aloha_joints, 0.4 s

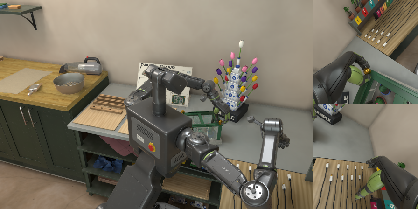R joints 89 105 -61 127 -88 78 -156, 333 -419 254, 0 0 -100, 100 0 0, 96, tips 15 -12 123, 21 106 124, 4 106 125, -13 107 122, -28 104 102. L joints 99 22 -95 95 102 -50 -6, 457 -62 167, 1 0 -100, -22 98 0, 17, tips 15 -30 124, 24 -62 126, 6 -63 125, -10 -41 60, -21 -40 54. Torso joints 367. Base. Camera -652 -740 1065, 57 63 -53, 74 -67 -1
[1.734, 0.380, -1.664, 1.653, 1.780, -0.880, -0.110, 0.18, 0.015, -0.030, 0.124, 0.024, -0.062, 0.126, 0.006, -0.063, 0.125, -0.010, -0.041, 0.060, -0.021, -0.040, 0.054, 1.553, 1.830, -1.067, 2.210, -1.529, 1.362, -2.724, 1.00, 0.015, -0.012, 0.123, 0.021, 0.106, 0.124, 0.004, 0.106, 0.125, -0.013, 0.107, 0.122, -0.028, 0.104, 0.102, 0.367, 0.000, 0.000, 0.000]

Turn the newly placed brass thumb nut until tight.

[1.590, 0.199, -1.470, 1.228, 2.123, -1.366, -1.103, 0.03, 0.015, -0.036, 0.123, 0.023, -0.060, 0.125, 0.006, -0.060, 0.124, -0.010, -0.041, 0.060, -0.020, -0.040, 0.055, 1.573, 1.826, -1.080, 2.208, -1.529, 1.372, -2.725, 1.00, 0.015, -0.012, 0.123, 0.021, 0.106, 0.124, 0.004, 0.106, 0.125, -0.013, 0.107, 0.122, -0.028, 0.104, 0.102, 0.366, 0.000, 0.000, 0.000]
